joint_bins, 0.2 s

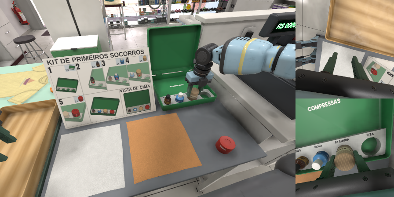R joints 126 46 -115 74 102 -74 26, 598 -372 861, 0 0 -100, -2 -100 0, 47. L joints 145 63 -111 121 -77 87 -34, 427 298 980, 0 0 -100, 100 1 0, 40. Torso joints 394. Base. Head -15 45. Camera 197 -21 1300, 68 -18 -71, -26 -97 0

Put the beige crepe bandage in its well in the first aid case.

126 128 128 127 127 130 128 95 128 128 128 128 128 128 128 93 128 128 128 128 128 128
